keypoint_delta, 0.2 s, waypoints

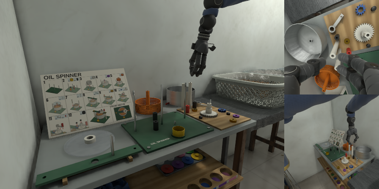R 290 122 937, -19 97 15, 8 17 -98, 25, tips 0 -24 176, 15 23 178, -15 23 178. Base. Camera 353, -1 25 97, 100 4 0

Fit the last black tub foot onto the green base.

R516549510499500496499499505t500500500i500499500m500500500
